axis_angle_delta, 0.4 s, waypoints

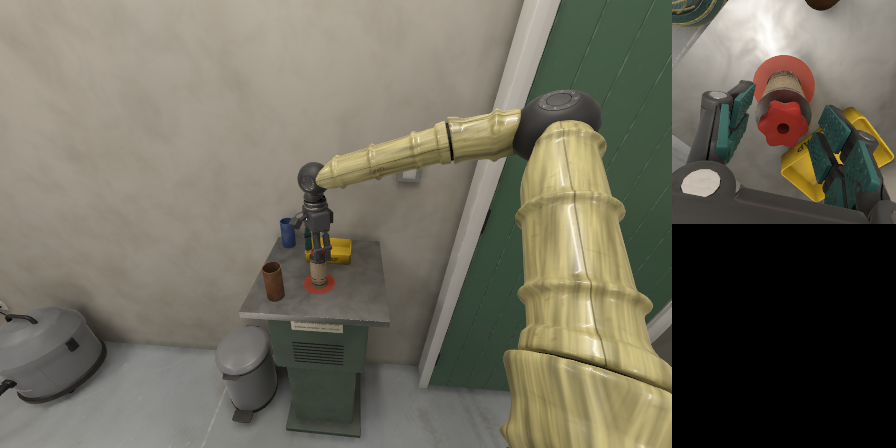R 707 -255 1013, 0 0 -100, 100 1 0, 64. Base. Head -26 30. Camera 132 -40 1454, 78 -38 -49, -44 -90 0

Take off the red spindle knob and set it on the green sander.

position: 0.0 0.0 0.0; rotation: 0.00 0.00 -1.00 49.9
base: 0.1 0.0 0.0
